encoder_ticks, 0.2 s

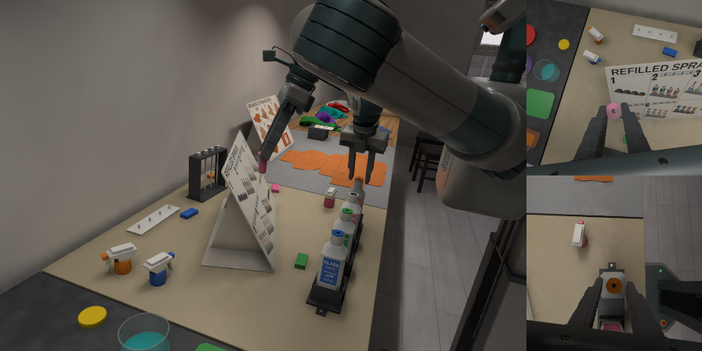R joints 109 11 -106 136 -73 84 35, 337 -93 186, -4 -34 -94, -99 12 0, 40. L joints 120 48 -102 128 -88 90 -80, 534 251 320, 32 13 -94, 38 -92 0, 25. Torso joints 748. Base. Camera 273 996 563, 31 -88 -36, -93 -36 9
3288,2176,839,3592,1214,3009,2449,40,3409,2596,893,3502,1048,3076,1138,25,748,0,0,2048

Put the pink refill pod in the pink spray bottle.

3289,2177,841,3592,1217,3010,2447,40,3410,2596,893,3502,1048,3076,1138,22,748,0,0,2048
